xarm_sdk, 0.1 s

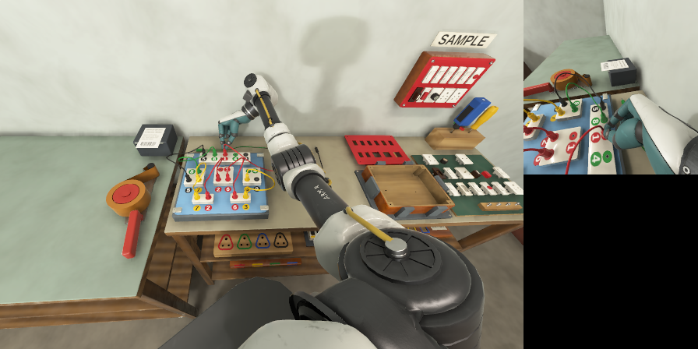R 592 -301 84, -37 52 -77, 86 51 -6, 0, tips 15 41 124, 17 50 125, 7 44 66, -10 42 58, -22 41 53. Base. Head -38 46. Camera 97 -54 578, 48 -42 -77, -61 -79 5
arm.set_servo_cartesian([592.0, -301.2, 83.9, -175.2, -39.2, 117.5])
arm.set_gripper_position(0)
arm.move_thumb(14.6, 41.2, 123.7)
arm.move_index(17.5, 50.3, 125.3)
arm.move_middle(6.6, 44.1, 65.6)
arm.move_ring(-10.0, 42.2, 58.4)
arm.move_little(-21.6, 40.9, 53.0)
base.move(0.0, 0.0, 0.0)
head.move(-37.9, 46.2)

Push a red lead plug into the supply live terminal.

arm.set_servo_cartesian([591.4, -300.7, 83.9, -175.2, -39.3, 117.5])
arm.set_gripper_position(31)
arm.move_thumb(15.1, 32.7, 124.1)
arm.move_index(15.5, 61.3, 125.2)
arm.move_middle(6.6, 43.2, 73.3)
arm.move_ring(-10.0, 42.1, 61.9)
arm.move_little(-21.2, 39.4, 57.0)
base.move(-0.1, 0.0, 0.0)
